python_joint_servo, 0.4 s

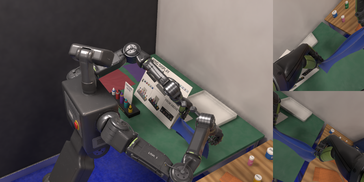R joints 58 62 -49 105 -112 74 -145, 510 -294 224, -11 13 -98, 99 8 -10, 0, tips 18 38 124, 21 54 125, 5 52 122, -13 55 122, -27 57 109. L joints 107 -1 -112 84 77 -66 86, 509 -90 224, -10 3 -99, -99 7 10, 0, tips 11 -43 124, 24 -46 124, 4 -55 127, -12 -47 121, -27 -49 109. Torso joints 475. Base. Camera -348 -1101 1347, 39 70 -59, 88 -48 1
right.servo_j([1.006, 1.079, -0.859, 1.828, -1.958, 1.296, -2.536])
right.gripper.move(0.000)
right.move_thumb(0.018, 0.038, 0.124)
right.move_index(0.021, 0.054, 0.125)
right.move_middle(0.005, 0.052, 0.122)
right.move_ring(-0.013, 0.055, 0.122)
right.move_little(-0.027, 0.057, 0.109)
left.servo_j([1.874, -0.009, -1.958, 1.469, 1.349, -1.153, 1.495])
left.gripper.move(0.000)
left.move_thumb(0.011, -0.043, 0.124)
left.move_index(0.024, -0.046, 0.124)
left.move_middle(0.004, -0.055, 0.127)
left.move_ring(-0.012, -0.047, 0.121)
left.move_little(-0.027, -0.049, 0.109)
torso.move(0.475)
base.move(0.000, 0.000, 0.000)

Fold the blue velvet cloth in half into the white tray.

right.servo_j([1.008, 1.079, -0.859, 1.828, -1.957, 1.298, -2.536])
right.move_thumb(0.018, 0.045, 0.122)
right.move_index(0.021, 0.049, 0.123)
right.move_middle(0.005, 0.048, 0.120)
left.servo_j([1.887, -0.013, -1.972, 1.467, 1.366, -1.139, 1.494])
left.move_thumb(0.017, -0.067, 0.114)
left.move_index(0.020, -0.037, 0.120)
left.move_middle(0.005, -0.044, 0.122)
torso.move(0.474)
